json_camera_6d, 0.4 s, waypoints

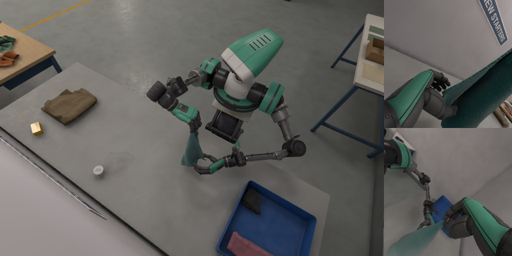R 6 -11 857, 19 64 74, 93 13 -35, 0, tips 17 44 122, 21 58 126, 5 53 123, -12 51 122, -27 54 110. L 34 172 1049, -87 -29 40, 48 -70 53, 49, tips 15 -15 124, 21 -79 125, 4 -79 125, -13 -80 122, -27 -82 109. Base. Camera 1161, 5 -57 -82
{"right": {"position": [0.006, -0.011, 0.857], "rotation": [0.321, -0.756, 0.570, 0.927, 0.128, -0.352], "gripper": 0.000, "thumb": [0.017, 0.044, 0.122], "index": [0.021, 0.058, 0.126], "middle": [0.005, 0.053, 0.123], "ring": [-0.012, 0.051, 0.122], "little": [-0.027, 0.054, 0.110]}, "left": {"position": [0.034, 0.172, 1.049], "rotation": [-0.129, -0.655, -0.745, 0.480, -0.699, 0.531], "gripper": 0.049, "thumb": [0.015, -0.015, 0.124], "index": [0.021, -0.079, 0.125], "middle": [0.004, -0.079, 0.125], "ring": [-0.013, -0.080, 0.122], "little": [-0.027, -0.082, 0.109]}, "base": [0.000, 0.000, 0.000]}

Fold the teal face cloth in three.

{"right": {"position": [0.006, -0.011, 0.857], "rotation": [0.332, -0.753, 0.568, 0.924, 0.138, -0.358], "gripper": 0.000, "thumb": [0.016, 0.052, 0.118], "index": [0.020, 0.047, 0.122], "middle": [0.004, 0.054, 0.124], "ring": [-0.012, 0.052, 0.122], "little": [-0.027, 0.056, 0.110]}, "left": {"position": [0.034, 0.174, 1.048], "rotation": [-0.132, -0.657, -0.742, 0.486, -0.696, 0.529], "gripper": 0.049, "thumb": [0.015, -0.015, 0.124], "index": [0.021, -0.080, 0.125], "middle": [0.004, -0.079, 0.125], "ring": [-0.013, -0.080, 0.122], "little": [-0.027, -0.082, 0.109]}, "base": [0.000, 0.000, 0.000]}
